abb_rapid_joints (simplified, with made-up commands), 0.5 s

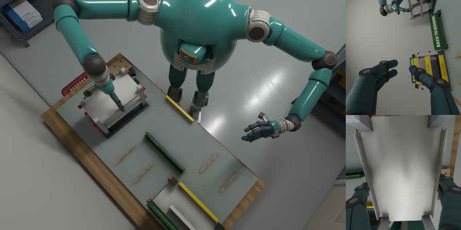R joints 106 89 -80 111 -71 91 -7, 416 -319 195, 1 0 -100, -62 -78 0, 126, tips 0 -78 144, 12 77 145, -12 77 145. L joints 28 82 -36 101 -154 -49 -144, 483 257 197, 44 -86 24, 34 -8 -94, 24, tips 0 21 146, 12 -20 147, -12 -20 147. Torso joints 473. Base. Camera 773 -6 1092, -34 -5 -94, -17 98 1
T_ROB_R: MoveAbsJ [106.2,89.1,-80.5,110.6,-71.0,91.3,-7.1], v10, fine, tool0;
T_ROB_R: g_MoveTo 126.1;
T_ROB_R: Set_thumb [0.0,-77.8,143.7];
T_ROB_R: Set_index [11.5,76.8,144.9];
T_ROB_R: Set_middle [-11.5,76.6,144.8];
T_ROB_L: MoveAbsJ [28.1,81.7,-35.7,100.9,-154.4,-49.1,-143.7], v10, fine, tool0;
T_ROB_L: g_MoveTo 23.7;
T_ROB_L: Set_thumb [0.0,20.9,145.6];
T_ROB_L: Set_index [11.5,-19.7,146.8];
T_ROB_L: Set_middle [-11.5,-20.2,147.1];
Set_torso [472.6];
Set_base [0.0,0.0,0.0];

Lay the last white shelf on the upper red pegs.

T_ROB_R: MoveAbsJ [106.3,89.2,-80.4,110.7,-70.9,91.5,-7.1], v10, fine, tool0;
T_ROB_R: Set_thumb [0.0,-88.2,137.7];
T_ROB_R: Set_index [11.5,85.8,138.8];
T_ROB_R: Set_middle [-11.5,85.6,138.7];
T_ROB_L: Set_thumb [0.0,21.3,145.6];
T_ROB_L: Set_index [11.5,-19.5,147.1];
T_ROB_L: Set_middle [-11.5,-19.8,147.2];
